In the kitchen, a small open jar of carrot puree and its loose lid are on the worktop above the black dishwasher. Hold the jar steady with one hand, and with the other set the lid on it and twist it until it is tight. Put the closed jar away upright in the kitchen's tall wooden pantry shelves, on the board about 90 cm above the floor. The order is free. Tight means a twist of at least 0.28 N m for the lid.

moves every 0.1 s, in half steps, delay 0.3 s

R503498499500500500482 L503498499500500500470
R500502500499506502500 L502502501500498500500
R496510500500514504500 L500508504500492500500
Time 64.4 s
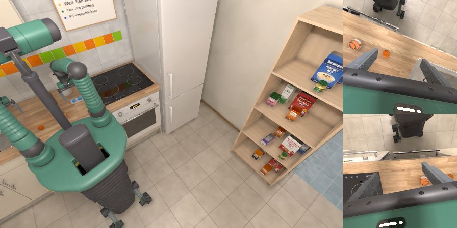C549 R316725492500600500429500430110e374632444 L223729449500600500429500430110e280639399

R486524503500530511500 L500518511500484500500
R478538506500546517500 L499530519500476500500
R472548511498558521500 L498538523500470500500
R470552512499564523500 L496542526502466501500
R467554513499566523500 L496542526502466501500
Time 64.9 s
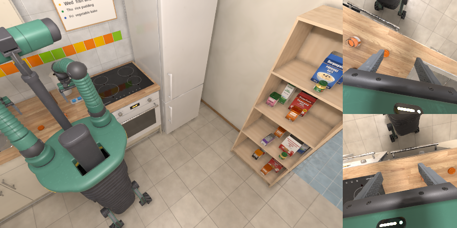C549 R313730492493600500416494446092e373632445 L223733451500600500437500422080e278640401

R470552512499566523500 L497542525499466502500
R470552512499566523500 L497542525499466502500
R469552514499566523500 L497542525502466501500
R471552514499568523500 L497542525502466501500
R473552515501568524500 L497542525500466500500
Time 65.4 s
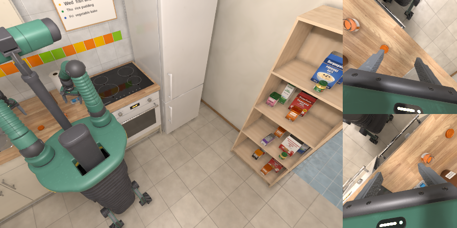C549 R305745496476597508403476502092e369632449 L222745458500600499464499407080e273645409

R470554512496562526500 L496544526500466500500
R467552508488556530500 L496544526502466501500
R474546507485542528500 L498536523501470503500
R481532503484528524500 L499524514501480503500
R487520501485516522500 L500514511502486501500
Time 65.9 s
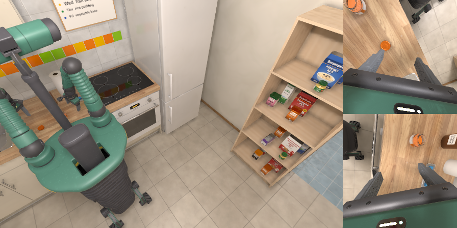C549 R296761500463590522431457558092e360634459 L220759466500600500498500400080e270652418

R486516499485512522500 L503512508500486500500
R485516500485512522500 L502514507500486500500
R480528503478518528500e531552609 L499524513500482500500
R470540505469526540500e549590648 L496534520500474500500
R465548508462530547500e570632667 L496542526500468500500
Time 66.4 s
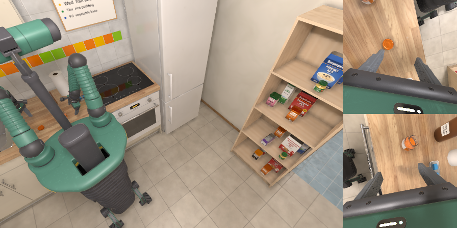C549 R292767501451585517448455572092e363640480 L220763469500600500511500401080e269656422

R465548512461532551500e587668656 L497544529502466501500
R468548511461534551500e596696628 L498542527501466503500
R469548507461534549500e598716590 L497540525501466503500
R469548507464532548500 L496540522502466501500
R469546507465530546500 L495540519502468501500
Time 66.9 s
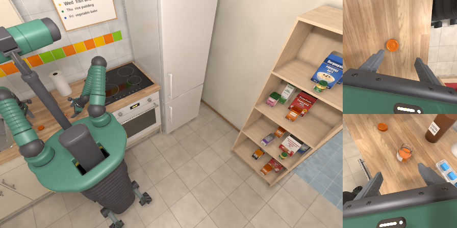C549 R283779504424564510486469594092e380675517 L218775475500600500538500408080e267664429

R475538503470524538500 L496532516500474500500
R484528498481516527500 L498522510500482500500
R491516496490510515500 L499510504502490501500
L498502499
hold
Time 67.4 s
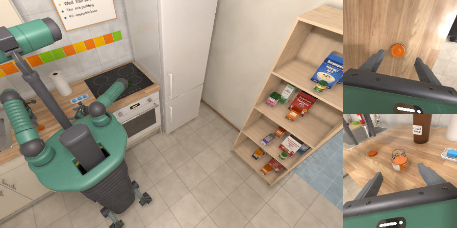C549 R276789507408536516517498599092e401724519 L218784481500600499560499420080e265674436

hold
hold
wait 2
R501496496 L501496496
R502496494 L500494494
hold
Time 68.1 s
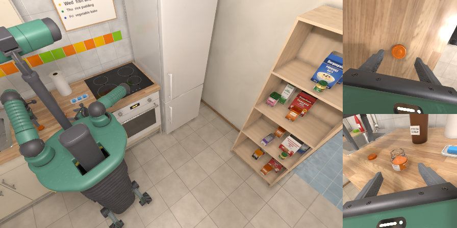C549 R275790506408534517518500598092e402728518 L217785481500600500562500421080e265674436

R500496496
hold
hold
R485504500 L499510497
R468514505 L497524497
R445526509 L493542497
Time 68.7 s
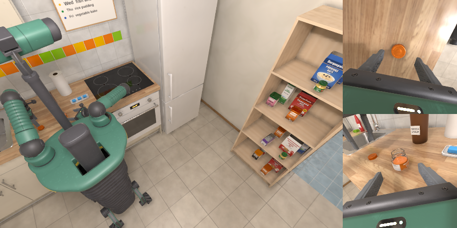C549 R276790506408534517518500598092e402728518 L217785481500600500561500421080e266673436

R428532513 L488554497501498498500
R429526511 L490550498
R439516508 L494538498
R448506506500500500500 L500530496
R455502506 L501526496
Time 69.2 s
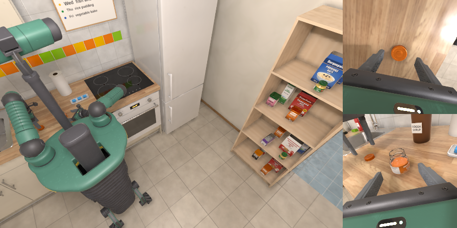C549 R263796509408534517518500598092e388735520 L216795481500600500562499422080e262681438

R464500505e459498506 L501520496
R475500503 L501514498
R487498501
hold
L501496496
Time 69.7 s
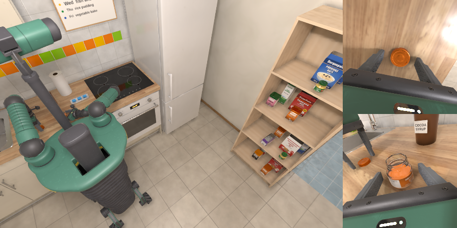C549 R251798511408534517518500598092e377736521 L215803481501600500562500422080e261686439

hold
hold
R501496498500500500460 L501498498500500500460
R501496498500500500460 L501498498500500500460
R501496498500500500460 L501496496500500500460
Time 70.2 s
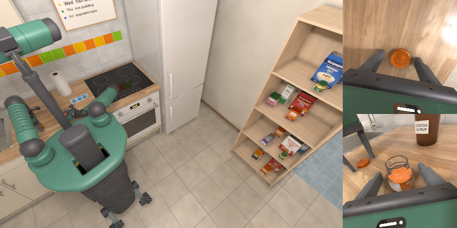C549 R250798511408534517518500598092e377736521 L215803481500600500562500422080e261686439

R501496496500500500460 L501496496500500500460
R501496496500500500460 L501496498500500500460
R501498498500500500490 L501498498500500500490
R501498498500500500490 L500498496500500500490
R501498498500500500490 L500498496500500500490
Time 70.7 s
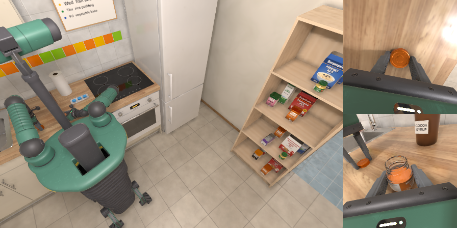C549 R250798511408534517518500598060e377736521 L215803481500600500562500422049e261686439

hold
hold
R500494496 L503490499
R500486494 L504480501
R501474486 L506462502500496500500
R502464473 L509438504500492500500
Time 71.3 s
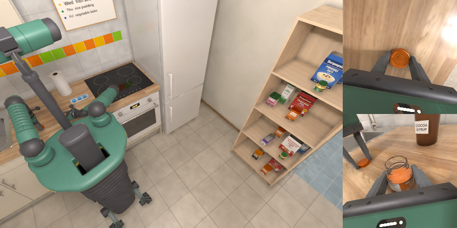C549 R250798511408534517518500598060e377736521 L215803481501600500562499422049e261686439

R504464452502506501500 L516420508500490500500
R503476426502520501500 L522410515500490500500
R486490426500526500500 L534416524500486500500
R451498451500522500500 L547432538500480500500
R425500484500514500500 L559456547500476500500
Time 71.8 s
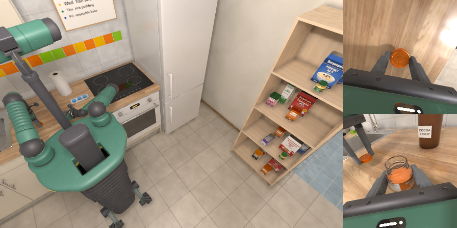C549 R250792504408534520522500598060e372734522 L218789483500600500567500425049e266676437

R419498509 L562478550498476499500
R434496519 L553490545500482500500
R456496515 L540494531500488500500
R477494508 L523496513501494498500
L510496502
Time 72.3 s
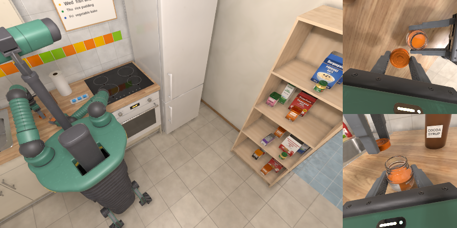C549 R235792497412534533535500594060e354741517 L231777494500600499579500439049e276673441

R498496499
hold
hold
L501508496508498512500
L503518493515498521500
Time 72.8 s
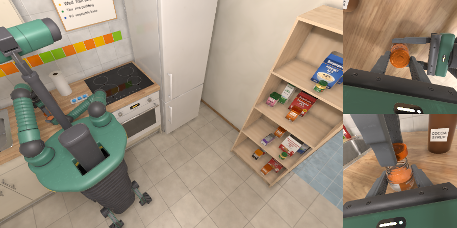C549 R230792499412534533535500594060e352741516 L235777498501600500582499442049e278673442

L505514493512500518500
L504506495
L496502500
L490502503
L493502502498500495500
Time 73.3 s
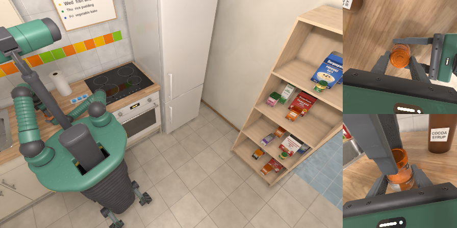C549 R231792499412534533535500594060e352741516 L235780497490599507581512443049e283669441

L498500499495500491500
L501500498492500488500
L501502496492500488500
L501504496495500491500
L501504496
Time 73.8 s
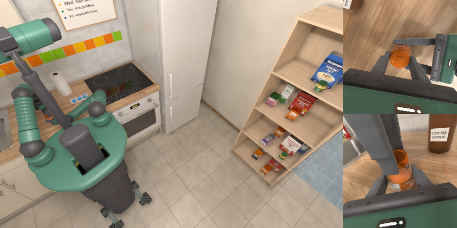C549 R230792499412535533535500594060e352741516 L234781498495600504582506443049e279673442

L503502497
hold
hold
hold
hold
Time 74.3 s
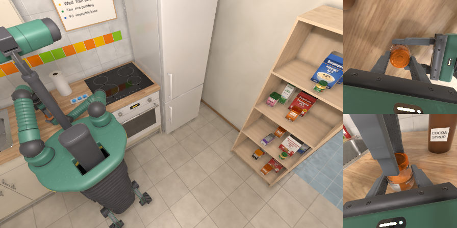C549 R230792499412534533535500594060e352741516 L235782498501600500582500443049e277676443

L501500498500516500500
L501500498502534501500
L501500496502558501500
L501500496502578501500
L501500498502596501500
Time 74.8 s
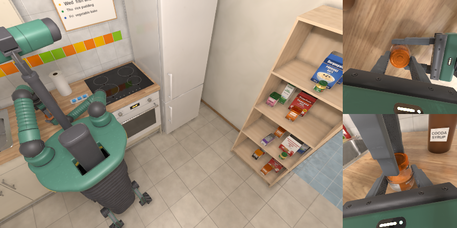C549 R231792499412534533535500594060e352741516 L235782498500600500575500434049e276676443

L501500498502606501500
L501500498502612501500
L501500498502612501500
R501494496 L501500498502612501500
L501500498501612498500
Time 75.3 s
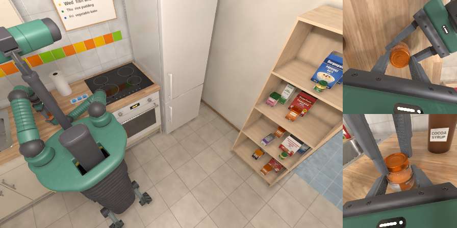C549 R231792500412534533535500594060e352741516 L235782498500600500499500400049e271675440

L501500498501614498500
L501500498502614501500
L501500496502612501500
L501500496503612499500
L501502498501612498500
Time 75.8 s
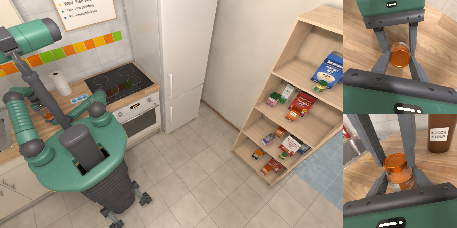C549 R230792500412535533535500594060e352741516 L235782498500600500415500448049e266675437

L501502498500612500500
L501500498502614501500
L503500497502614501500
L503500497500612500500
L503500499500612500500
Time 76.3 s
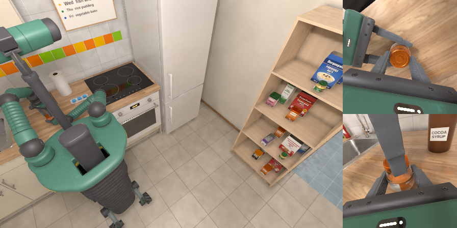C549 R230792499412535533535500594060e352741516 L234783498501600500406501535049e260676433

L501502498501612498500
L501502498501610498500
L501500496502598501500
L503500497502584501500
L503500497500568500500
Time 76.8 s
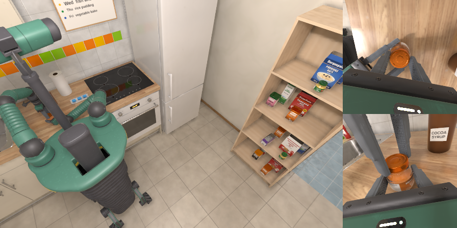C549 R231792499412535533535501594060e352741516 L234783498501600499480501598049e255679431

L503500499500556500500
L501500498500540500500
L501502496500528500500
L501500496500516500500
hold
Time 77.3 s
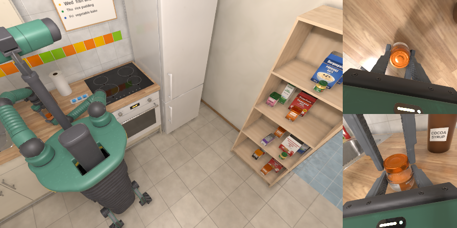C549 R231792499412534534536500593060e352741516 L235783498500600500542500591049e252680429

hold
hold
hold
L501500496500504500531
hold
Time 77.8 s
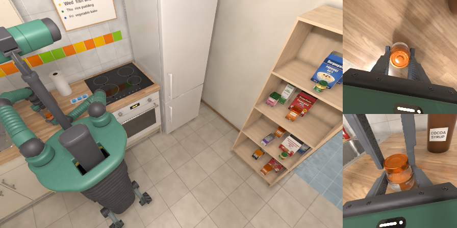C549 R231792499412534534536500593060e352741516 L234783498500600500549500587049e252681429

hold
hold
hold
hold
hold
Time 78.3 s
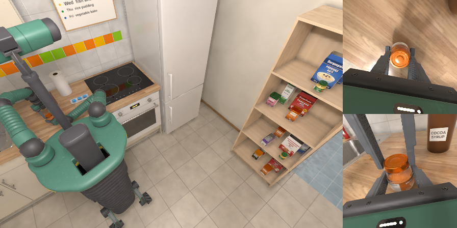C549 R231792499412534534536500593060e352741516 L234783498500600500549500587050e252681429

hold
hold
hold
hold
L503486499
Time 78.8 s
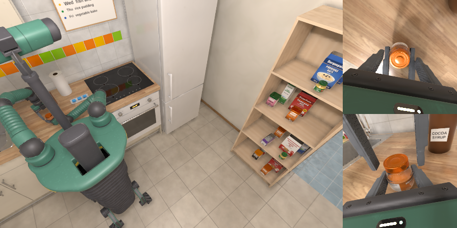C549 R231792499412534533535500594060e352741516 L234783498500600500550500586080e252681429

L503472497
L503448486
L504430474
L505438459500486500500
L508460447500466500500
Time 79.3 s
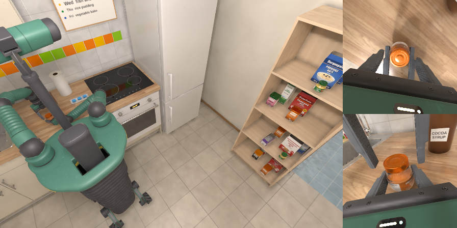C549 R230792499412534533535500594060e352741516 L235780497500600499550500586080e252677427

R507496498 L510478437500454500500e503454458
R516496502 L509484428498452499500
R531494503 L510488420498452499500
R543492504500502500500 L511490416500452500500
R555492508 L514488415500452500500
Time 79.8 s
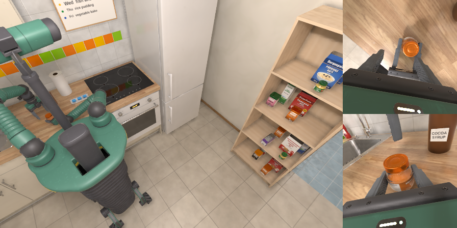C549 R231792499412534533535500594060e353741517 L236769485500600500528500596080e254663416

R558492510 L514488415498452499500
R558492510502502501500 L511490416498452499500
R557492509 L511490416498452499500
R557492509500502500500e542484508 L509490416500452500500
R557492507500502500500e545484507 L511490416500452500500
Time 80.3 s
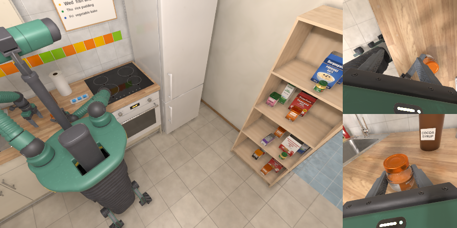C549 R244791502412534534536500593060e365739520 L239766464499600500484500599080e261649403

R555492507500502500500 L511490416498452499500
R553494508500502500500 L512492421499454497500
R540494507 L509492439501466498500
R528494505 L505494459500478500500
R514496501 L502496477498488499500
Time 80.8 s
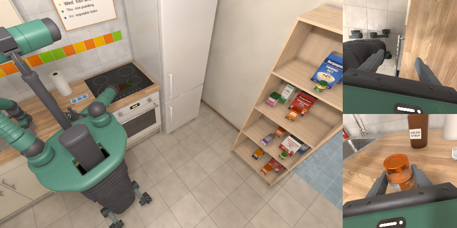C549 R260790504413534535538500593060e378736521 L242764440500600500439500580080e272641393

hold
hold
hold
R501496498
hold
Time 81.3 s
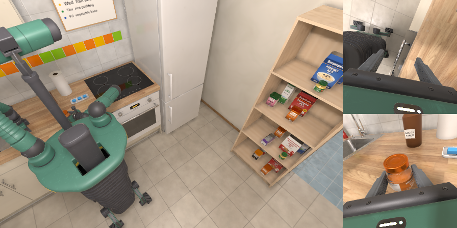C549 R264790505413534536538500593060e382735521 L242764435500600500431500572080e274639391

hold
hold
hold
hold
hold
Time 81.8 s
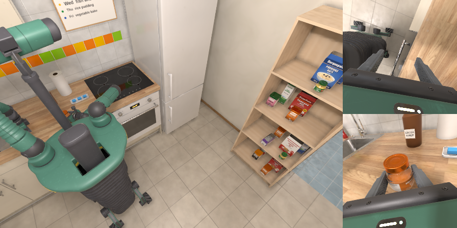C549 R264790505413534536538500593060e382735521 L242764435500600500431500573080e274639391

B499498498
B497493491
B494485482
B491476473
B488468464
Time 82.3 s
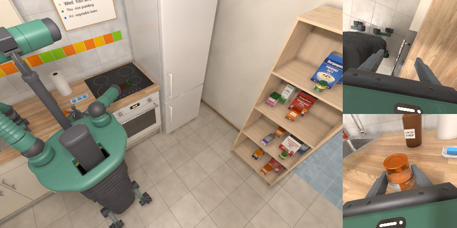C549 R264790506413535536538500592060e384735521 L243764435500600500432500573080e275639392

B485462456
B481456448
B479451441
B477446436
B475443432
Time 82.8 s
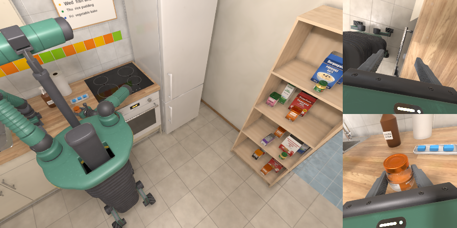C549 R300790525420535549552500585060e421735521 L268764459500600500444500583080e294639410

B473440428
B472438425
B471437424
B471437424
B472438426
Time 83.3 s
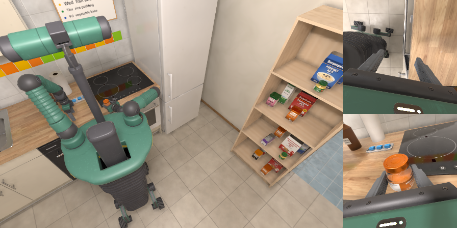C549 R368790543436535568573500569060e482735509 L319764488500600500467501595080e331639435

B474440428
B475443432
B477447437
R493496497501502498500 B479452443
R493496497 B482458450
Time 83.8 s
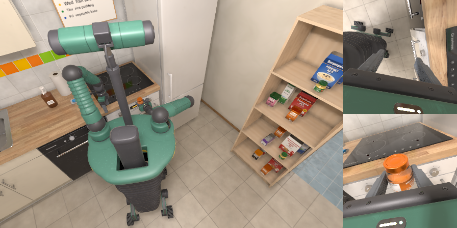C549 R436790544455534582588500548060e542735478 L375764502500600500492500600080e375639449

B485464457
B489471465
B492479474
B495486484
B498494493
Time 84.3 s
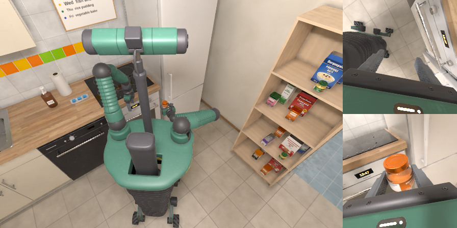C549 R486790532472534590596500529060e574735450 L418764503500600500512500599080e406639451

B501497496
R494496500 B506493491
B511486482
B515480474
B518475467
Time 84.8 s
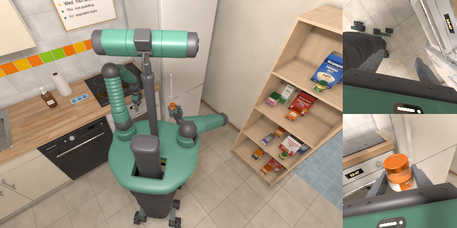C549 R497789529477535591597499525060e581735445 L427764503500600500517500599080e413639453

B522469461
B526464454
B529460448
B531456442
B534452437
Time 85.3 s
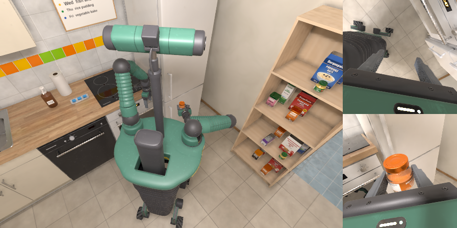C549 R527789532488535593599499513060e603735436 L455764515500600500529500596080e438639467

B536449433
B537446430
B538444428
R502496494502500501500 B539442426
B540441424
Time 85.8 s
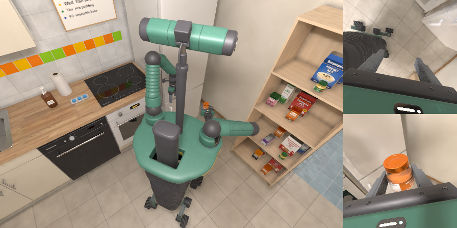C549 R586790526511535593599499489060e638735414 L512764527500600500550500586080e485639485

B540441424
B540442425
B539443427
B537445430
B536448433
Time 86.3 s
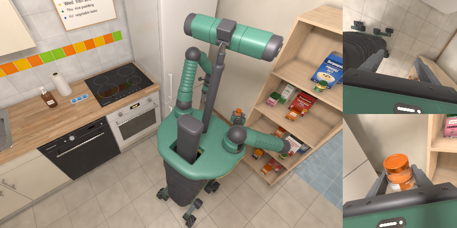C549 R653790501536534587592500461060e672735378 L583764523500600500573501568080e545639490

R495494496 B534451436
B532454440
B529459446
B526464452
B523468458
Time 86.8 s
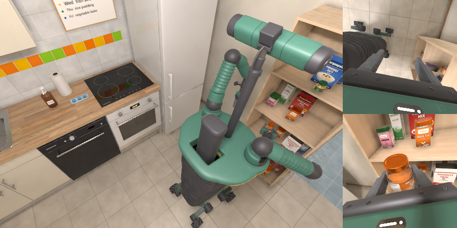C549 R710790458559534573578500437060e691735340 L648764498499600500589501545080e597639480

B520473465
B516479472
B511485480
B507491488
B503496495
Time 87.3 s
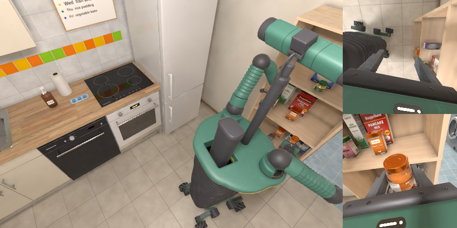C549 R735790429569534563567500426060e699735316 L680764478499600500595500531080e626639468

hold
hold
hold
hold
hold
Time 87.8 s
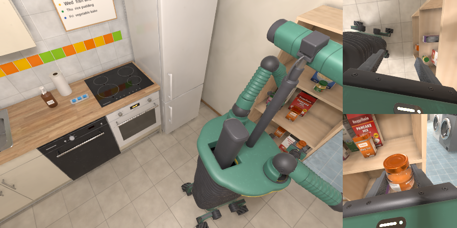C549 R737790425571534562566500425060e699736313 L684764475500600500596500529080e630639466

hold
hold
hold
hold
hold
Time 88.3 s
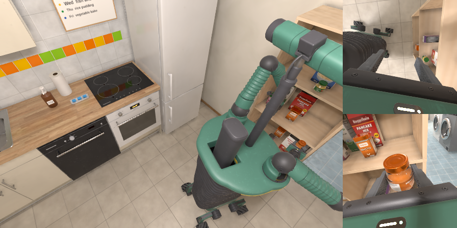C549 R738790425571534562566500425060e699735312 L684764475500600500596500529080e630639466

hold
hold
hold
hold
hold
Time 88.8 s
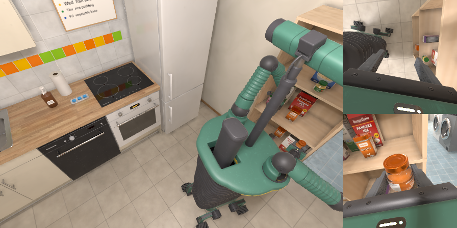C549 R737790425571534562566500425060e699735312 L684764475500600500596500529080e630639466

R506496511
R516498526500502500500
R533500547500506500500
R547500566500508500500
R556500578500508500500
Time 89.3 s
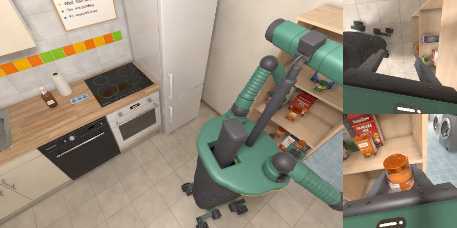C549 R739790427571534562566500425060e701736315 L684764475500600500596500529080e630639466

R557502578500508500500
R559504575500508500500
R558506570500506500500
R558508561
R553510551
